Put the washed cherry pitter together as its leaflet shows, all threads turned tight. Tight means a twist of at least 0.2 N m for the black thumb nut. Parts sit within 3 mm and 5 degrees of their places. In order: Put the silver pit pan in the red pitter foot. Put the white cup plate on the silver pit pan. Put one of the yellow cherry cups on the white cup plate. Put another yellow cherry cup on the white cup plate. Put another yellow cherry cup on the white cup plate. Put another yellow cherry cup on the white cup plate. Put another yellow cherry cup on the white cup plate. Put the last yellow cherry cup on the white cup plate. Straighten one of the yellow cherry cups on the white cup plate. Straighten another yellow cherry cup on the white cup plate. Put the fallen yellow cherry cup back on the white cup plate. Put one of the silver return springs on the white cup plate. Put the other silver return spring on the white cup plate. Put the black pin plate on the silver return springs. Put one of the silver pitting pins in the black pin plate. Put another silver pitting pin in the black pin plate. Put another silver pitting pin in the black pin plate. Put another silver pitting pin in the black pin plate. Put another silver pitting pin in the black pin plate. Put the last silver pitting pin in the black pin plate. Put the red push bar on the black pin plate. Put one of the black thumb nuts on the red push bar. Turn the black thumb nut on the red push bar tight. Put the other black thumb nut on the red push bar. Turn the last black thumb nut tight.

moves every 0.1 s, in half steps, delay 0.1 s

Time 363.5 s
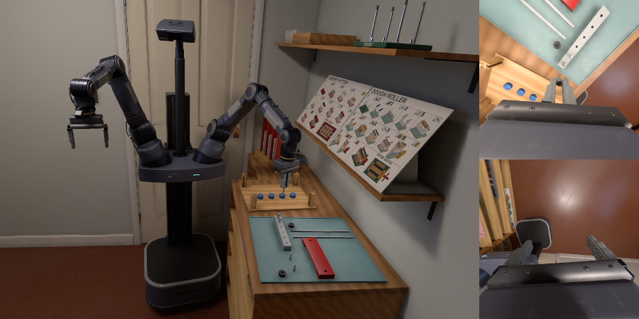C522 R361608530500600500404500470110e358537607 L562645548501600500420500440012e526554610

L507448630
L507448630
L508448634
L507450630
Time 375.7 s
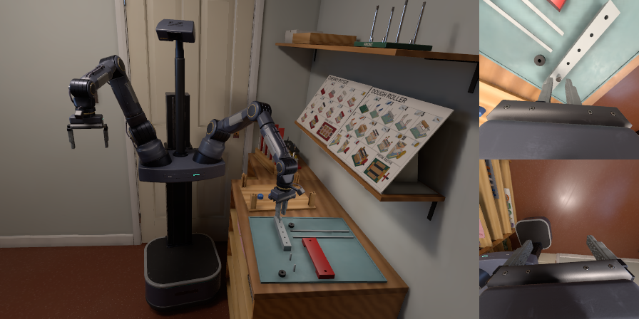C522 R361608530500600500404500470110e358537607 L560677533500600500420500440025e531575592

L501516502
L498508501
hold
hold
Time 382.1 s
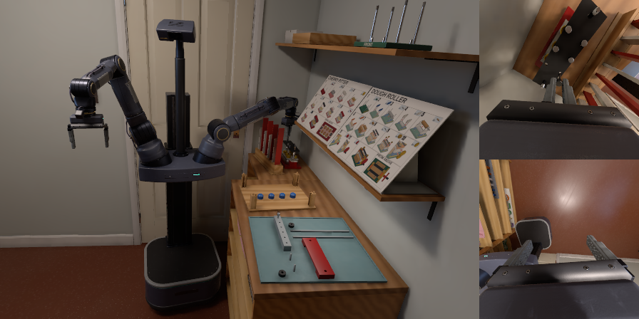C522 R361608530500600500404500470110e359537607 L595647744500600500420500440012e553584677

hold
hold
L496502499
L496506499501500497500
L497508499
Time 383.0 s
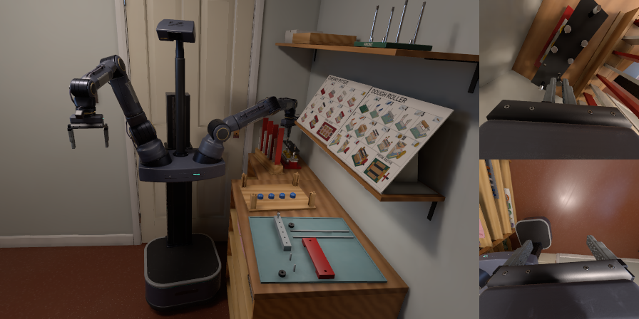C522 R361608530500600500404500470110e359537607 L595650743501600501420501440012e554583676

L498504501500500500509
L498512501
L498520501
L497524499
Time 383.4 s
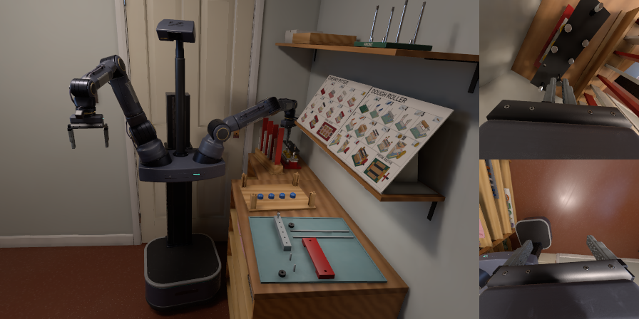C522 R361608530500600500404500470110e359537607 L594652744501600501420501440012e554584676

L499528498500500500509
L499528498
L498522501500500500509
L498514501
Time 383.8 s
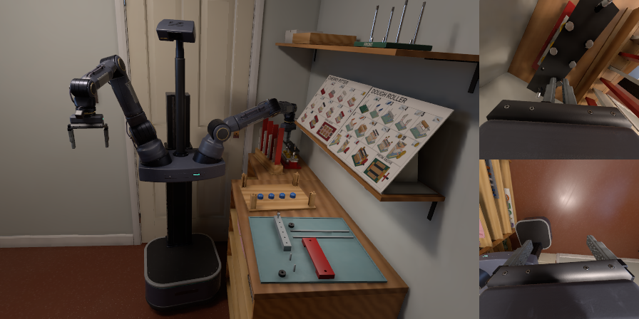C522 R361608530500600500404500470110e359537607 L595658743501600500420501440013e555586676

L498506501
hold
hold
L497498499500500500510
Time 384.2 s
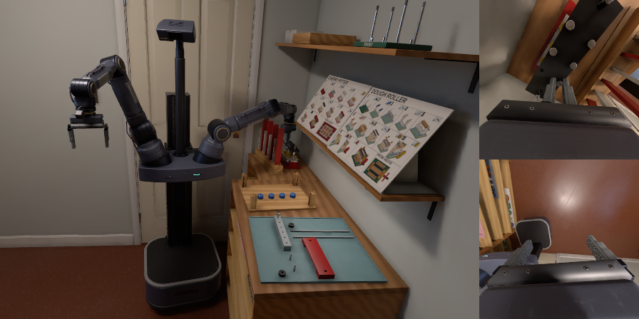C522 R361608530500600500404500470110e359537607 L595659743501600501420501440013e555587677

L497498499500500500508
L498494501
L498478501
L498456501
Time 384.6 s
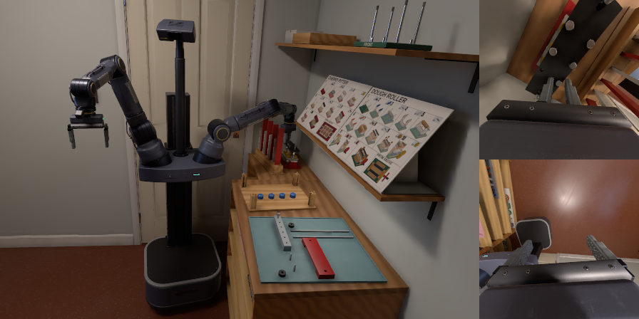C522 R361608530500600500404500470110e359537607 L595657743501600501420501440021e555586676

L497420499
L496388493500500500504e484462497
L489374474500498500500e482448478
L484372451497496499500
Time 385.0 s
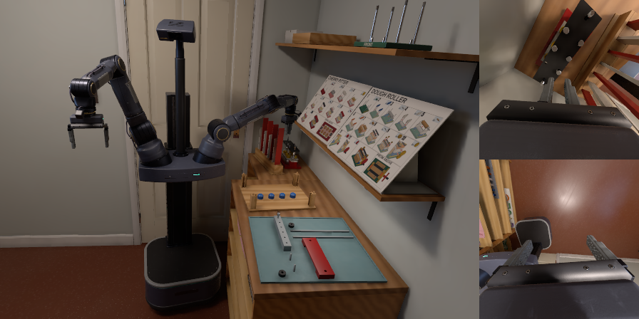C522 R361608530500600500404500470110e359537607 L594640742501600501420501440021e553581676

L475390424497492499500
L468408403496490499500
L463424382496490499500
L460442378496490499500
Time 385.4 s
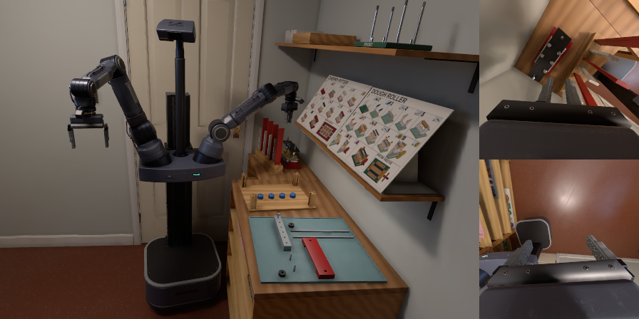C522 R361608530500600500404500470110e359537607 L588616722502600499424501435025e542559658

L454462374496492499500e387396438
L451478369496492501500e347394483
L452490366498494501500
L454496368500496500500
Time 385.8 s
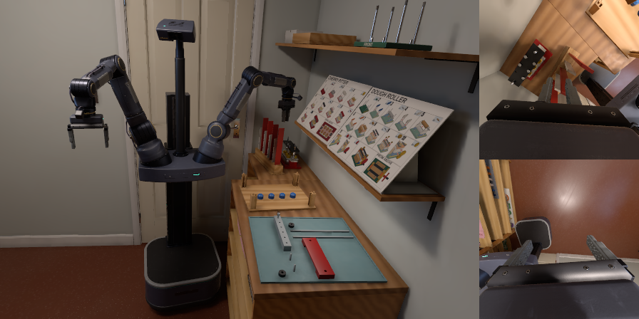C522 R361608530500600500404500470110e359537607 L579611698503600497428500431025e522542651

L459506364497496499500
L464514366497494499500e418492550
L471524366497492499500
L477532366497490499500
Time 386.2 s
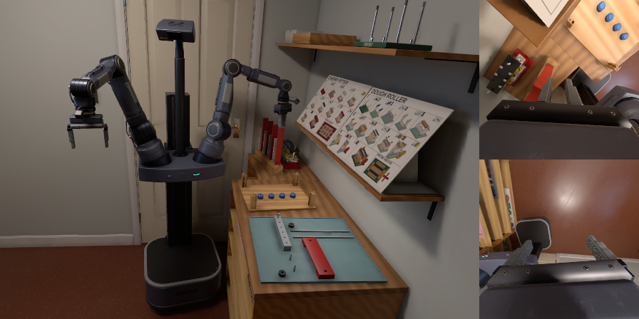C522 R361608530500600500404500470110e359537607 L570614667505600497431501428025e492534666

L483540365497488497500
L486546368497488497500
L488552369495488497500
L492552372495488497500
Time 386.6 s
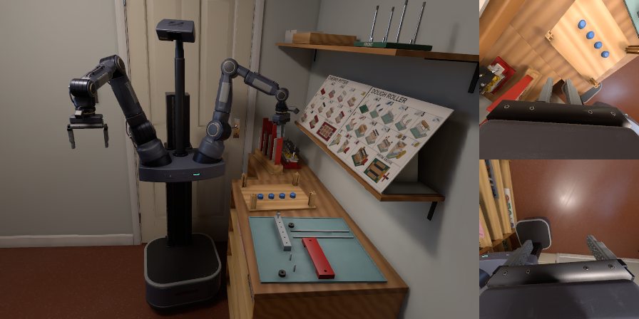C522 R361608530500600500404500470110e359537607 L567622642507600496436501423025e493535666

L491554370497490499500
L491554370497490499500
L490554368495488497500
L490554368495488497500
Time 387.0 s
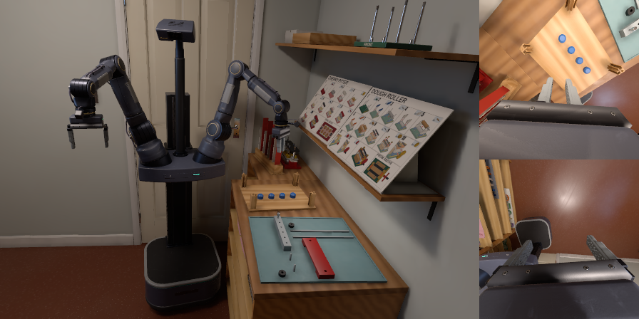C522 R361608530500600500404500470110e359537607 L565633614509599495443501418025e504536660

L492552374497490497500
L492552372497490497500
L492552374497490497500
L492552372497488497500
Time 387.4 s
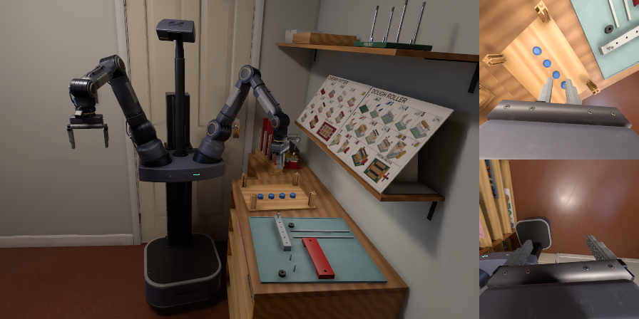C522 R361608530500600500404500470110e359537607 L563646583511599494450501414025e521542640

L492550372497488497500
L490550373497490497500
L492552374496490495500
L493552382496490495500
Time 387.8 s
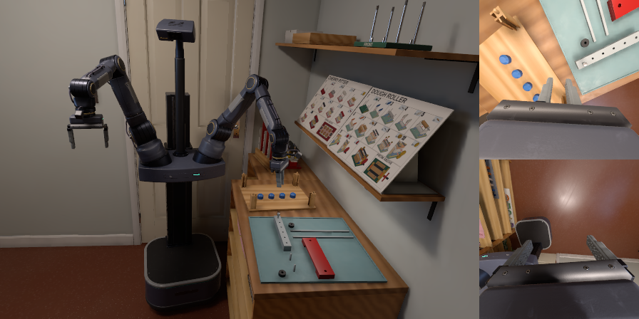C522 R361608530500600500404500470110e358537607 L561656559513599494456500410025e527549623

L495558407497492497500
L498562435497494499500
L501558466
L502546487
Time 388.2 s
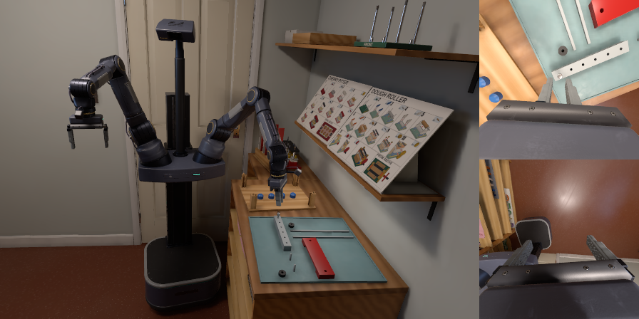C522 R361608530500600500404500470110e358537607 L559669541515599493461500408025e529560604

L502526499
hold
hold
hold
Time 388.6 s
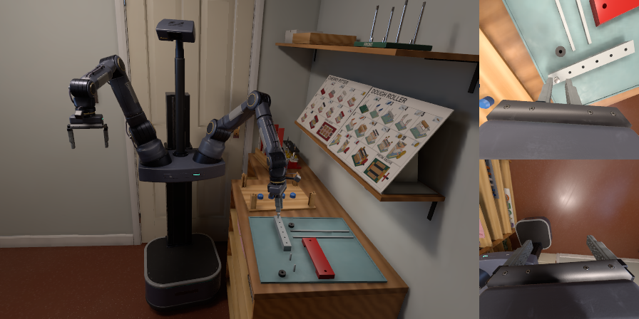C522 R361608530500600500404500470110e358537607 L560674540516599493461500408025e530564600

hold
hold
L501498504
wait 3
L499510504e508510497
L500522506e509514495
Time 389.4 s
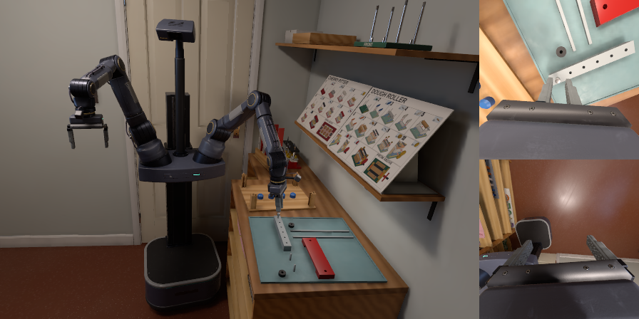C522 R361608530500600500404500470110e358537607 L560673540516598493461499408025e530564601

L502528506e507516489
L499524504502500499483e504514488
L499518503
hold
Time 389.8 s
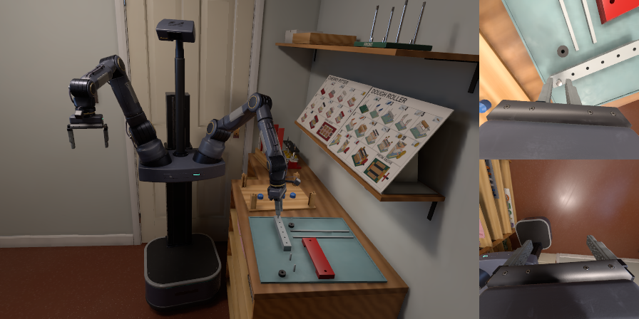C522 R361608530500600500404500470110e358537607 L560679541516599494461500408025e531568599

L501500502
hold
hold
hold
